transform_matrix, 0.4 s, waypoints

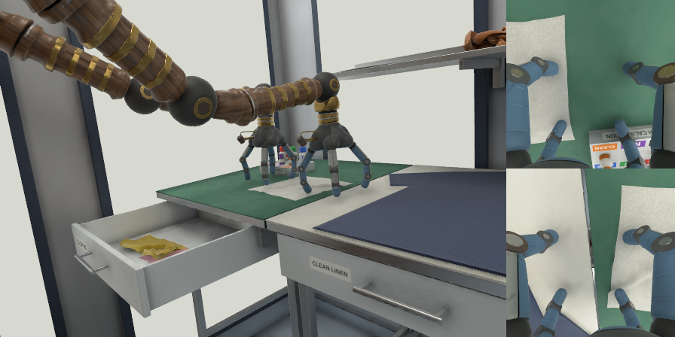R 838 -201 826, -1 -6 -100, 77 63 -4, 140, tips 0 -80 179, 80 0 179, 0 80 179, -79 0 179. L 865 119 825, 0 5 -100, -64 76 4, 140, tips 0 80 179, 80 0 179, 0 -79 179, -79 0 179. Base. Camera 1 -883 1083, 61 77 -17, 77 -63 -11
right matrix: -0.636 0.772 -0.007 0.838 0.771 0.635 -0.055 -0.201 -0.038 -0.041 -0.998 0.826; gripper: 0.140; thumb: 0.000 -0.080 0.179; index: 0.080 0.000 0.179; middle: 0.000 0.080 0.179; ring: -0.079 0.000 0.179
left matrix: -0.766 -0.643 -0.002 0.865 -0.642 0.765 0.046 0.119 -0.028 0.036 -0.999 0.825; gripper: 0.140; thumb: 0.000 0.080 0.179; index: 0.080 0.000 0.179; middle: 0.000 -0.079 0.179; ring: -0.079 0.000 0.179
base: 0.000 0.000 0.000

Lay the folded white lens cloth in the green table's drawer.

right matrix: -0.635 0.772 -0.006 0.838 0.771 0.634 -0.055 -0.201 -0.039 -0.040 -0.998 0.819; gripper: 0.141; ring: -0.080 0.000 0.179
left matrix: -0.765 -0.643 -0.001 0.865 -0.643 0.765 0.046 0.120 -0.029 0.035 -0.999 0.819; middle: 0.000 -0.080 0.179; ring: -0.080 0.000 0.179
